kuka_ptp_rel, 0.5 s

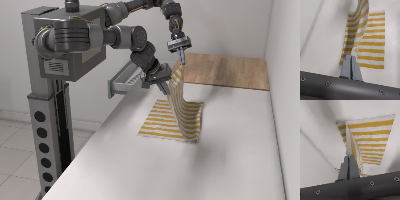R joints 118 49 -115 119 -45 4 67, 540 -206 1056, 33 45 -83, -93 -2 -37, 2. L joints 114 51 -115 120 -36 4 -113, 531 177 1055, 32 -58 -75, -93 -2 -38, 2. Torso joints 732. Base. Camera 823 -1470 1596, -24 88 -41, 96 27 1

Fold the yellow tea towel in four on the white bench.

R: GRIP(0.7)
L: GRIP(0.0)
